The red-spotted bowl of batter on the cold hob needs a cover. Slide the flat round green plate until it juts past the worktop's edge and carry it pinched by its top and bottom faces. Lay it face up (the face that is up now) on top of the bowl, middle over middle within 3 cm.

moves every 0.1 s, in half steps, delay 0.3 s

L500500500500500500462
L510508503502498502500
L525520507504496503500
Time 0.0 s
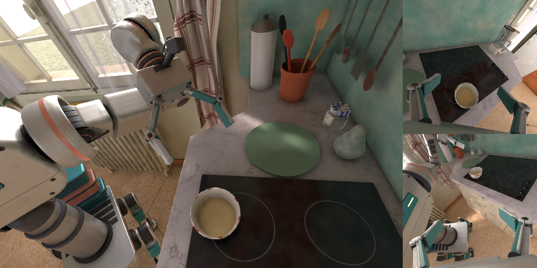C546 R372569219551566555566510426144e283588170 L486571310545561434424487436144e456599403

L556538515507490507500
L590556527509484511500
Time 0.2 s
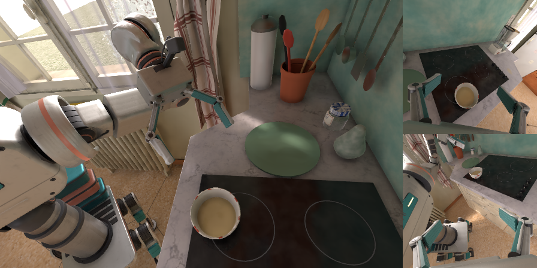C546 R372569219551566555566510426144e283588170 L486571310545561434424487436135e456599403

L618564540514480512500
L633562550516478514500
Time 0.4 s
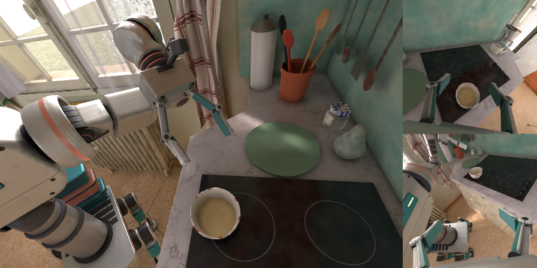C546 R372569219551566555566510426144e283588170 L488572310545562436425487435106e455599403

L640554558518476514500
L643548563518476514500
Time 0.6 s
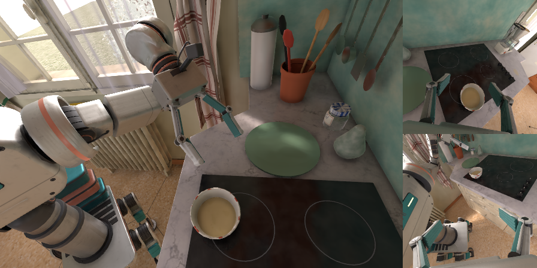C546 R371569219551566555566510426144e283588170 L496577312545565439428486432106e455599404

L643544567516476512500
L643542569516476512500
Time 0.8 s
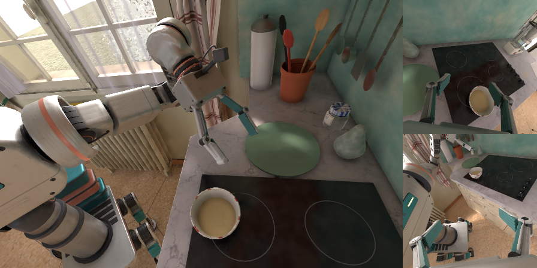C546 R372569219551566555566510426144e283588170 L507582316546570445433487427106e454599404

L641542569516476512500
L641546569518476512500
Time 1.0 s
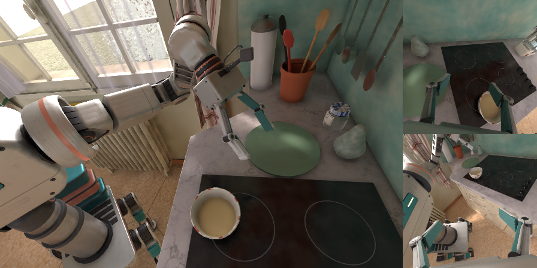C546 R372569219551566555566510426144e283588170 L518586321546574451438487422106e455597404

L639554566518476512500
L637562564518476512500
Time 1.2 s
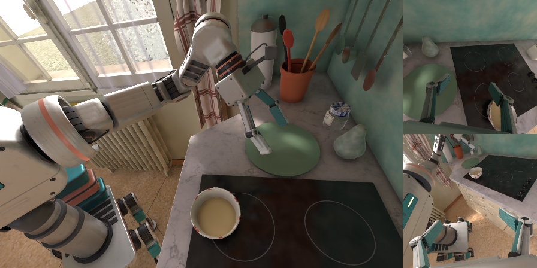C546 R372569219551566555566510426144e283588170 L530589327546578457444488418106e456594403

L632574559516476512500
L625584553516476512500
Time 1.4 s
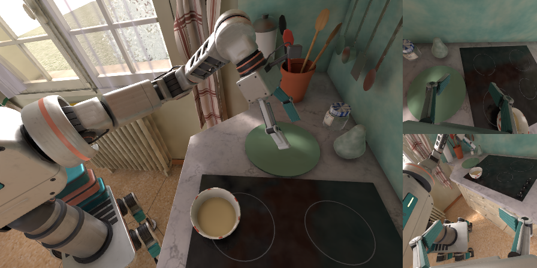C546 R372569219551566555566510426144e283588170 L541593333545582464449490414106e459590402

L618598544515478510500
L609610535515478510500
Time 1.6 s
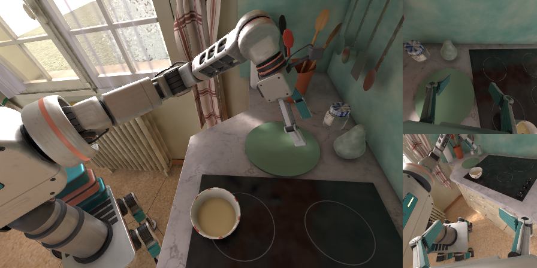C546 R372569219551566555566510426144e283588170 L552598338543585470455492411106e461585399

L594618525513480508500
L574618515511482507500
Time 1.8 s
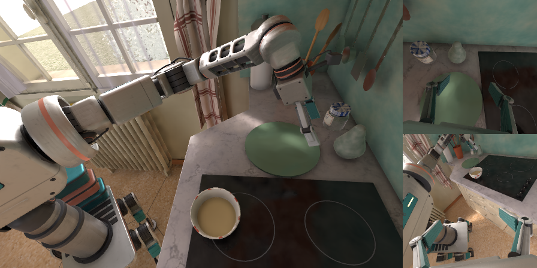C546 R372569219551566555566510426144e283588170 L562606342541588477461494408106e465579395

L550602510508488503500
L529576505
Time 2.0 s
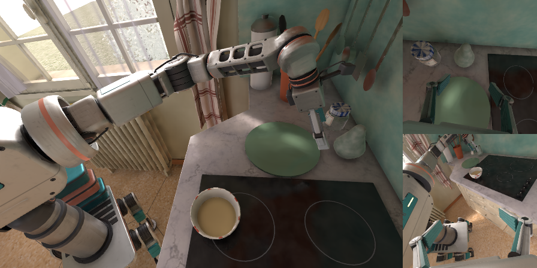C546 R372569219551566555566510426144e283588170 L571615345539591483466496406106e468573390

L512546501
hold
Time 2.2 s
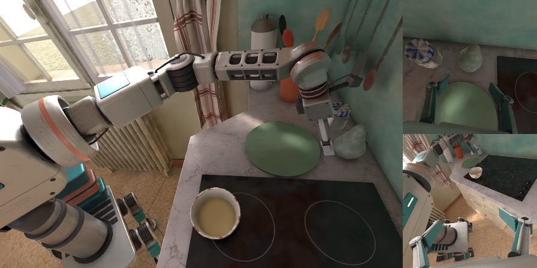C546 R372569219551566555566510426144e283588170 L576625346537592487471499404106e471569382

hold
hold
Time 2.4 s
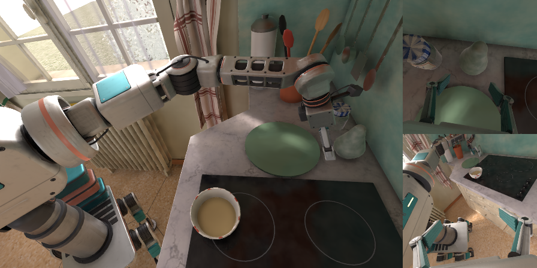C546 R372569219551566555566510426144e283588170 L579631347537592490473500404106e473569378

hold
L500502500
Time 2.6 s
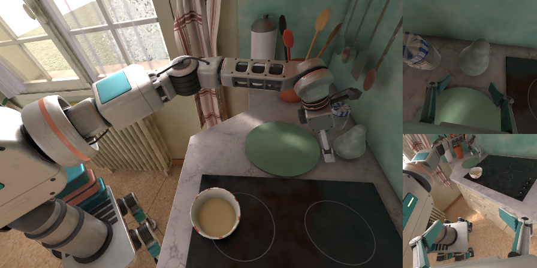C546 R372569219551566555566510426144e283588170 L579632347537592489473500404106e473569377

L504512498500500498500e500498500
Re498498500 L505524493500500496500e500498498
L507532493497500494500
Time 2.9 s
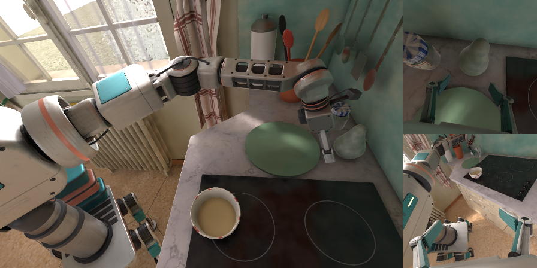C546 R372569219551566555566510426144e283588170 L579632346538592489473500404106e473569377

L505532493
L504524498
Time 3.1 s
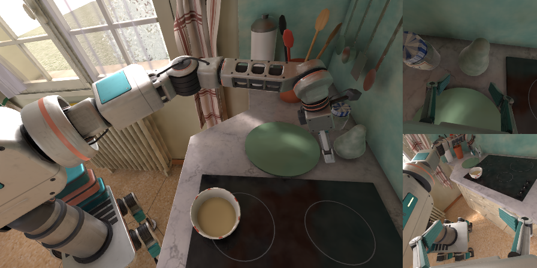C546 R372569219551566555566510426144e283588170 L579633346538592489473500404106e473569377

hold
hold
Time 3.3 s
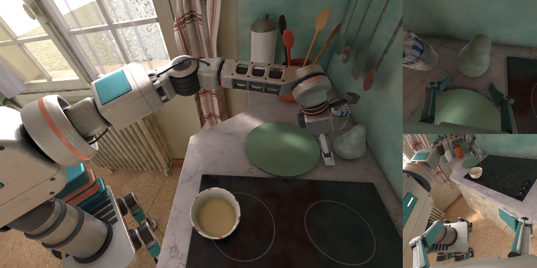C546 R372569219551566555566510426144e283588170 L580636346540591489473500404106e473569377

hold
L490508503
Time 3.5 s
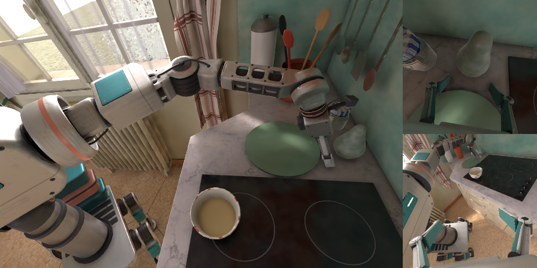C546 R371569219551566555566510426144e283588170 L580637345540591489473500404106e473570377

L477508507
L451506514500500502500
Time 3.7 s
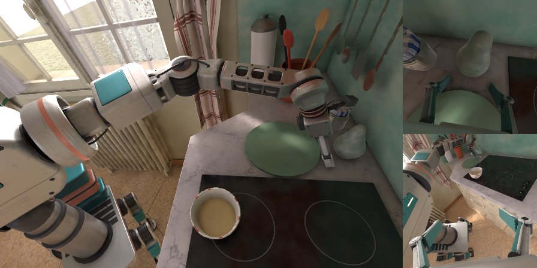C546 R371569219551566555566510426144e283588170 L580637345540591489473500404106e473570377

L426506521500500504500
L410506523
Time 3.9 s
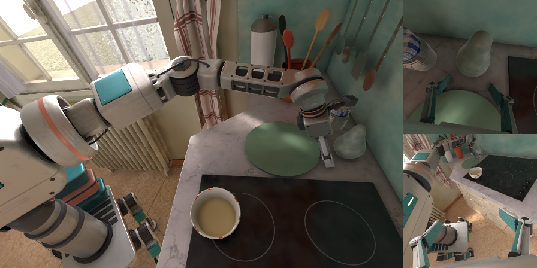C546 R371569219551566555566510426144e283588170 L580637345541591489473500404106e473570378

L402504522500500504500
L398504524500500504500
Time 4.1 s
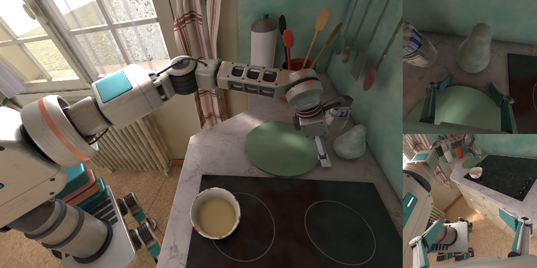C546 R372569219551566555566510426144e283588170 L576637346541591489473500404106e471571382

L396502527501500506500
L395504529
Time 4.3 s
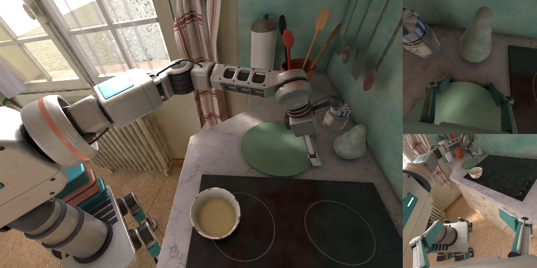C546 R372569219551566555566510426144e283588170 L569637348540591489472500404106e468576390

L395502529
L395500529503498506500
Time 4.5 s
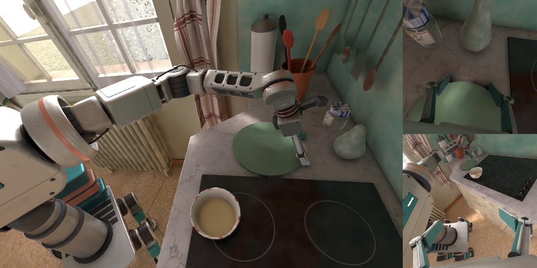C546 R372569219551566555566510426144e283588170 L561637349540591489472500404106e463585397

L396500527
L396500527501498506500
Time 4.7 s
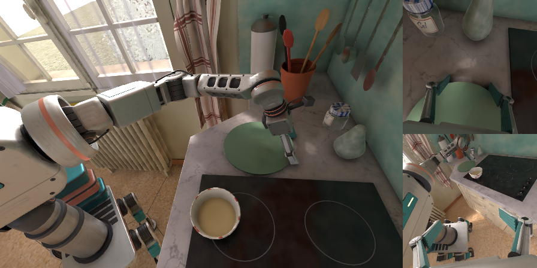C546 R372569219551566555566510426144e283588170 L553637351540591489472500404106e458592402

L396500527501500506500
L396500527501500506500
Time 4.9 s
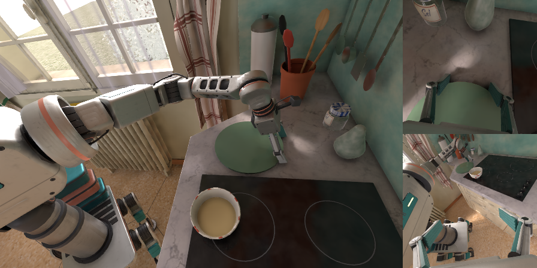C546 R372569219551566555567510426144e283588170 L545637354539591489472500404106e453597406

L398500526
L398500524502500504500
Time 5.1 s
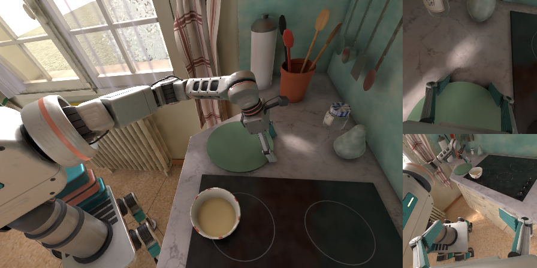C546 R372569219551566555567510426144e283588170 L536637356538592489473500404106e448600410

L398502524501500506500
L402500524
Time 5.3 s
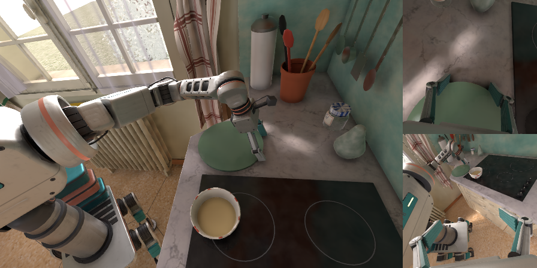C546 R372569219551566555567510426144e283588170 L528637358537592490473500404106e443603414

L408500523
L426502517
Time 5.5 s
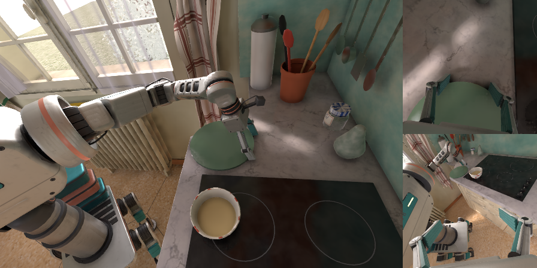C546 R372569219551566555566510426144e283588170 L520637360537593490473500404106e437605417

L445500513
L469500508
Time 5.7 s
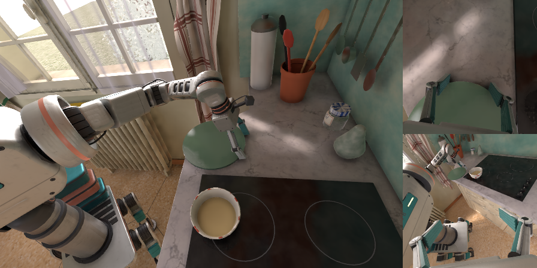C546 R372569219551566555566510426144e283588170 L512637362536593490473500404106e431607420

L484502504500500504500
hold
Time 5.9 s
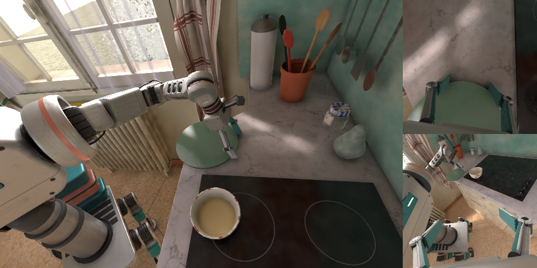C546 R372569219551566555566510426144e283588170 L506637363536593490473500404106e426608422

hold
hold
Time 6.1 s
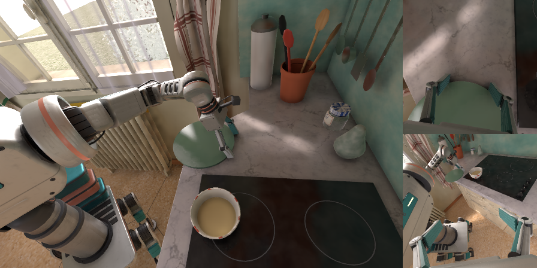C546 R372569219551566555566510426144e283588170 L504637364535593490473500404106e424609423

L502490498
L502478498
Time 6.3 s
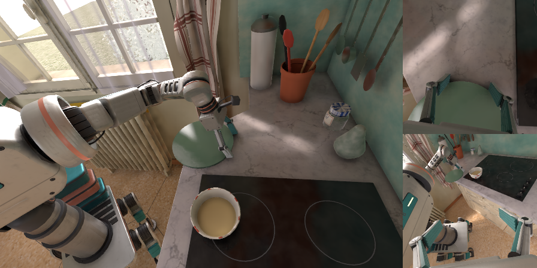C546 R372569219551566555566510426144e283588170 L503637364534593490473500404106e423608423

L494458497492500503500
L475444497485500506460
L438442503467498512460
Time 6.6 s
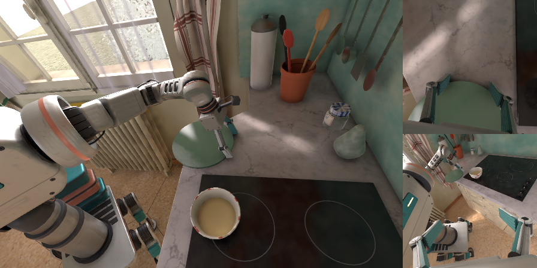C546 R372569219551566555566510426144e283588170 L503637364534593490473500404106e424608423

L401446514452498518460
L374454527442498521460e392574507
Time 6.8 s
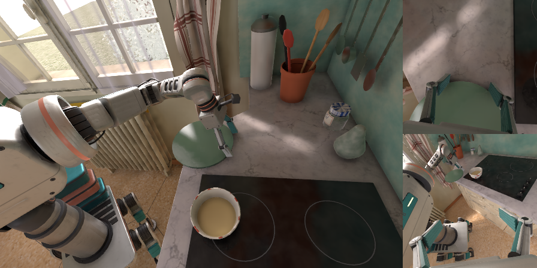C546 R372569219551566555566510426144e283588170 L503634363534593489473499404106e424607423

L364458539438498522464e377578501
L361466551436498522500e368578492
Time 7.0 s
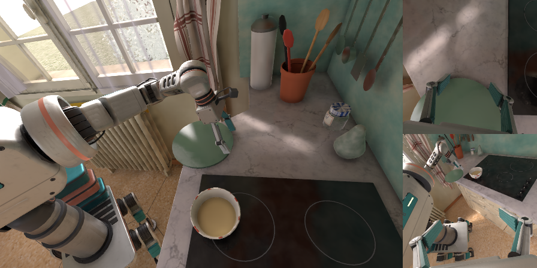C546 R372569219551566555566510426144e283588170 L500629363532593483473492404104e423607424

L364470559436496520500e361572485
L370478570434494518500e358562477
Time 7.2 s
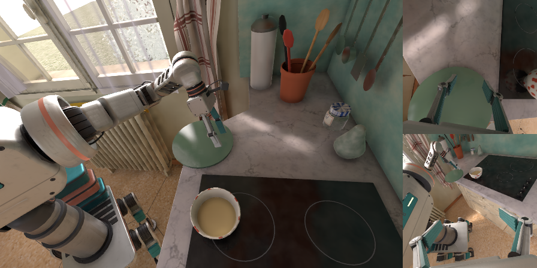C546 R372569219551566555566510426144e283588170 L490625365527591469475476406066e415613425

L376484575433492516500e361556468
L389494582433490514500e369542466
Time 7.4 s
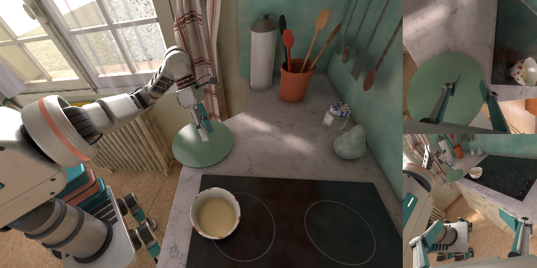C546 R372569219551566555566510426144e283588170 L479622369522586454477459412050e404619424

L404504586433488514500e383536462
L422518588433486512500e401528462
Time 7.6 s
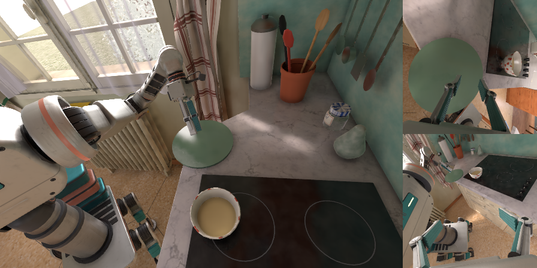C546 R372569219551566555566510426144e283588170 L468620374519577439481442420050e393625423

L442532588433486510500e421524463
L468550586434484508500e450526466
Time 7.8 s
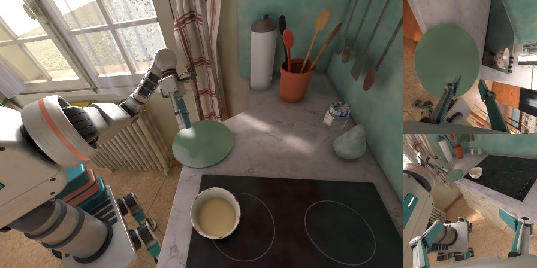C546 R372569219551566555566510426144e283588170 L458619380518565427485428432050e382629420

L494568581436482508500e476526471
L523582570440480507500e500524480
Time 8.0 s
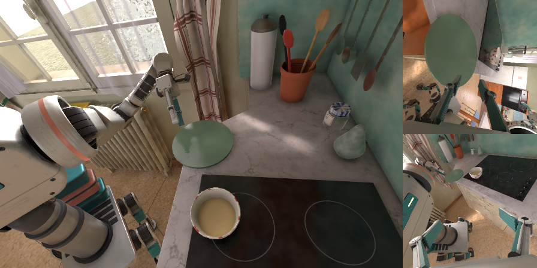C546 R371569219551566555566510426144e283588170 L451620387519551416490416446050e373632416

L541590557446480506500
L545578541460484505500
